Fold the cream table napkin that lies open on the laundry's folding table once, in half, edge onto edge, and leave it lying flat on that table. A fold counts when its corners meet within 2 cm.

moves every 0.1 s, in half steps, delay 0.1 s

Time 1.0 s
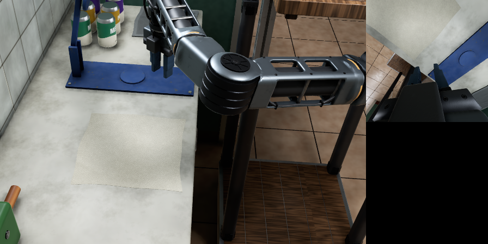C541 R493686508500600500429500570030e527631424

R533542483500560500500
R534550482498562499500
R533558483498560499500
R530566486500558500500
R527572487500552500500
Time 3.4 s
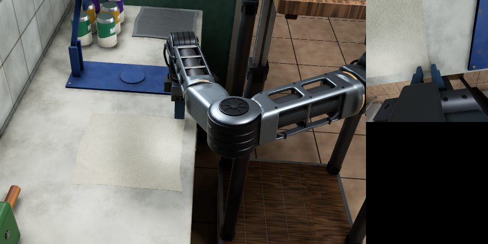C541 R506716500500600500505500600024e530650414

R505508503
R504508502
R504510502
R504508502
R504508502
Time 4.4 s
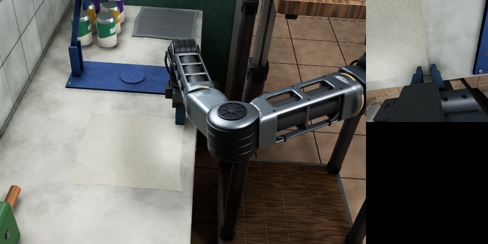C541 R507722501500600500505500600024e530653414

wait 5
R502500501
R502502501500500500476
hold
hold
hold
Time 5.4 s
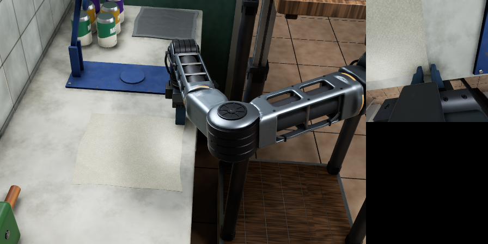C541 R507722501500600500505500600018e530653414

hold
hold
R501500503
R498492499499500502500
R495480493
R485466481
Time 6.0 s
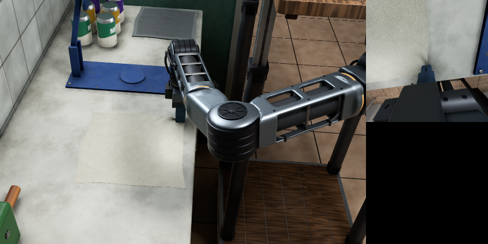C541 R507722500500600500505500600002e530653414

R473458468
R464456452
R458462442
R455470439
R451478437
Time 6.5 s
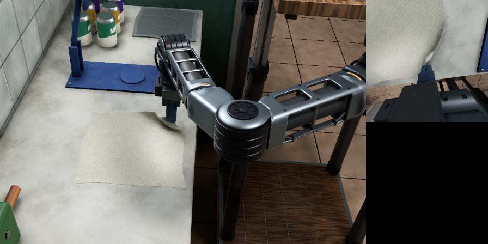C541 R499712490500600500505500600002e533646407

R447484437
R446486439
R451488437
R461492435
R478496433
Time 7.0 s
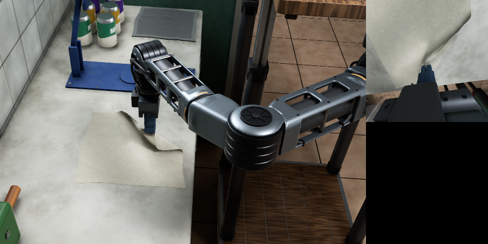C541 R484709472500600500505500600002e538644400

R496500433
R510506436
R517510441
R522512444
R528514449e536514460
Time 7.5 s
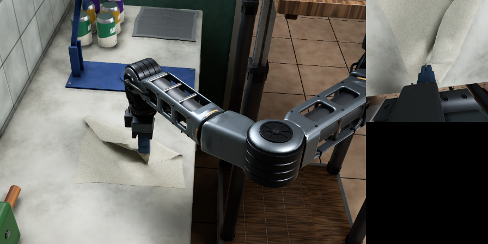C541 R483710454499600500505500600002e546644389

R536514456e540516462
R541514463
R546516467
R549516474
R550512481
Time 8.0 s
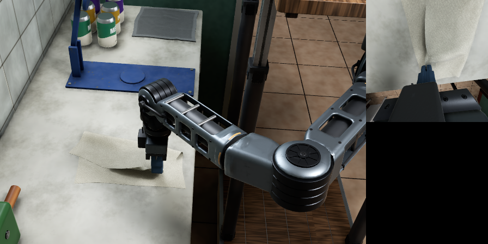C541 R493715442499600500505500600002e557648379

R550512485
R539508491
R524504497
R512502499
hold
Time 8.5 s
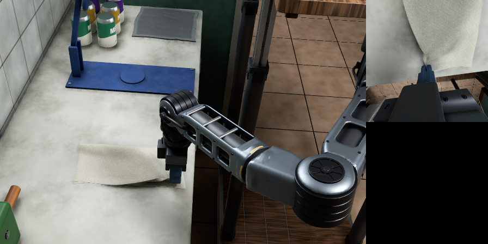C541 R503718438499600500505500600002e565649373

hold
hold
R505502503
R508508502
R509508500
R506504501500500500522
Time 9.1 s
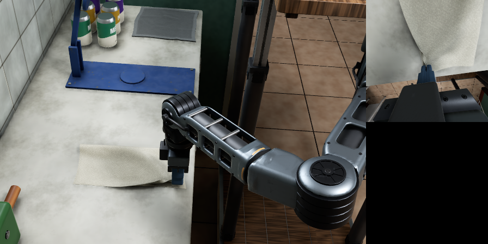C541 R505720438500600500505500600002e566650372

R504500502
hold
hold
hold
hold
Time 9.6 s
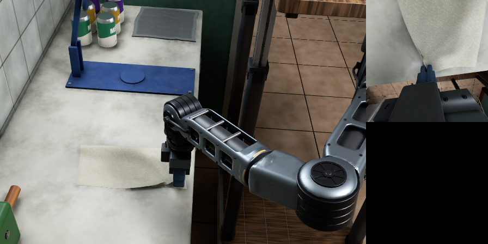C541 R505721438500600500505500600009e566650372

hold
hold
R503498499
R503498490
R500496482
R499498475
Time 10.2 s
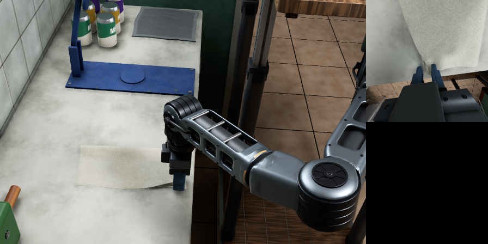C541 R505721437500600500505500600024e567650372

R499498475
R499500479
R500502487
R501502494
R501502498
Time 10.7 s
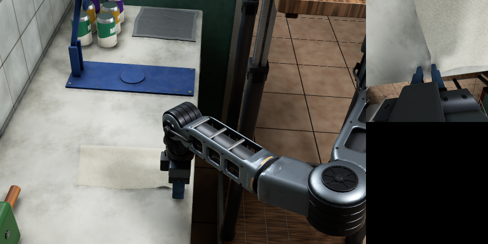C541 R505722431500600500505500600024e570650370

hold
hold
hold
R502486501
R502468501500500500540
R502444501500500500540
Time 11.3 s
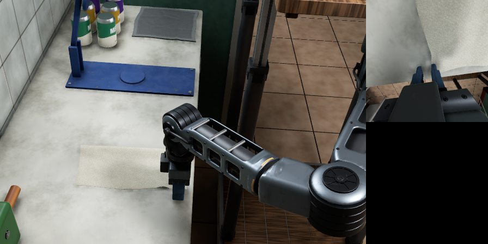C541 R505721430500600500505500600024e571650369

R501424503500500500540
R500412504500500500540
R502410505500500500540e501454503
R501408507500500500540e500454504
R502408510500500500540e499454506
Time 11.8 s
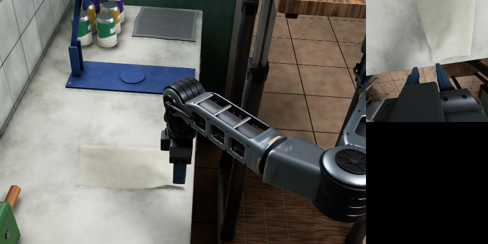C541 R505702431499600500505500600049e571638369

R501406512500500500536
R500410513
R500416513
R502424514
R501444512
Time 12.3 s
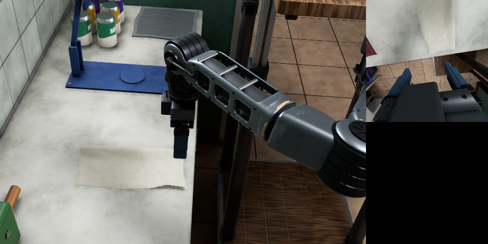C541 R505678433499600500505500600091e571625371

R501464507
R501484503
hold
hold
hold
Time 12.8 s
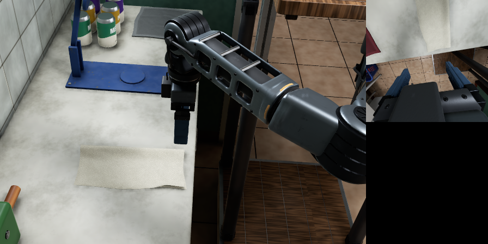C541 R505670435500600500505500600094e570621373

hold
hold
hold
hold
hold
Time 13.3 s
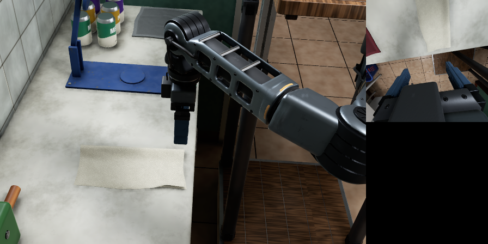C541 R505670435500600500505500600094e570621373

hold
hold
hold
hold
hold
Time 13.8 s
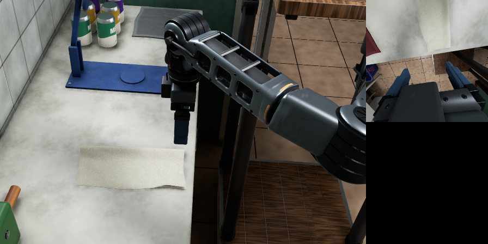C541 R505670435500600500505500600094e570621373

done
